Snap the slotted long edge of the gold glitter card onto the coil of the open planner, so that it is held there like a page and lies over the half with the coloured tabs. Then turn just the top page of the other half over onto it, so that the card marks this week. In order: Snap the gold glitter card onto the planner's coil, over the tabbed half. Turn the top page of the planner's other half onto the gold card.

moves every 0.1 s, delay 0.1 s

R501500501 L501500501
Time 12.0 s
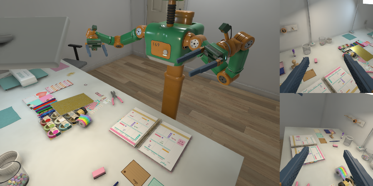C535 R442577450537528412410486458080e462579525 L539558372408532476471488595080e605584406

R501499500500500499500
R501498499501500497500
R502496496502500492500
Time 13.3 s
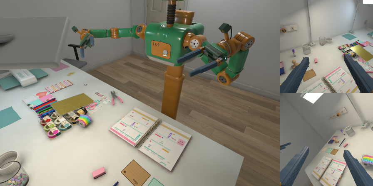C535 R427569448526515405434575494080e457563527 L539558372408532476471488595080e605584406

R452496532501526471500e506487512
R456497535499525475500
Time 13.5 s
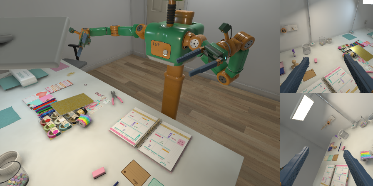C535 R416568453511514402454589507080e458559529 L538558373408532476471488595080e605584406

R462497535498522479500
R472498530498518484500
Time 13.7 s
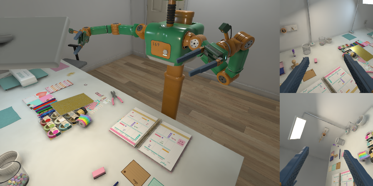C535 R406567461495512401474596513080e459557531 L538558373408532476471488595080e605584406

R481499523498513490500
R491500512499507495500
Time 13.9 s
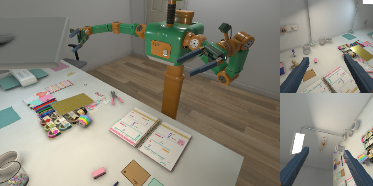C535 R400567468483512402489598514080e461555533 L538558373408532476471488595080e605584406

R498500504
hold
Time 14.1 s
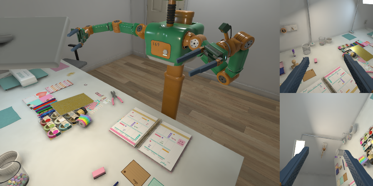C535 R397567471477512403494599514080e461554534 L538558373408532476471488595080e605584406

hold
hold
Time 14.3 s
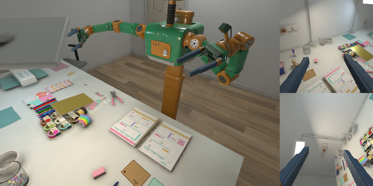C535 R397567471477512403494599514080e461554534 L538558373408532476471488595080e605584406

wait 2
R502499500e500502502
Re500502502
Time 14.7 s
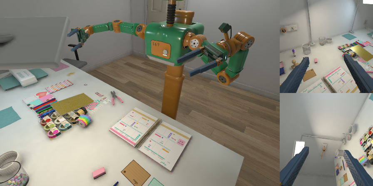C535 R397567471477512403494599514080e461554534 L538558373408532476471488595080e605584406

R502499500
hold
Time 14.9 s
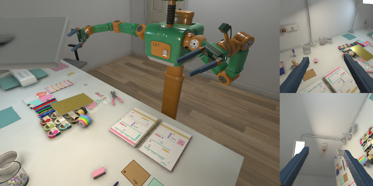C535 R397567471477512403494599514080e462554534 L538558373408532476471488595080e605584406

hold
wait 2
L498500501501501500500
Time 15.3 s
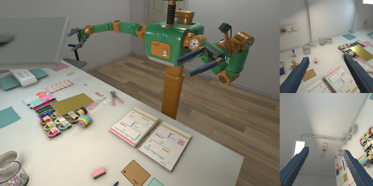C535 R397567471477512403494599514080e462554534 L538558373408532476471488595080e605584406

L494501503503502500500e496499496
L490501505504502500500e492500493
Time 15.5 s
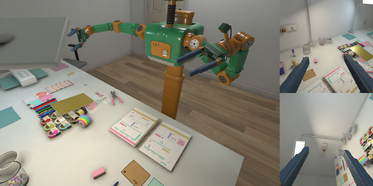C535 R397567471477512403494599514080e462554534 L538558373408532477471488595080e605583405

L486501506506503500500e490499491
L481502508507504499500e489497490
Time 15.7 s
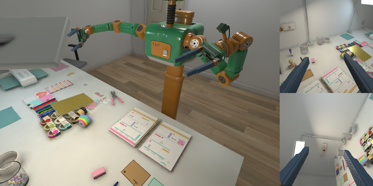C535 R397567471477512403494599514080e462554534 L536558373408533479473485595080e604583404

L478502511508505498500e486495488
L476502514508506497500e484494486
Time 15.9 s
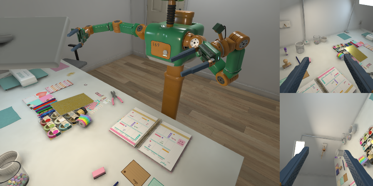C535 R397567471477512403494599514080e462554534 L532558375408534483475481595080e601583402

L475502516509506496500e482492485
L474503517509505494500e481489485
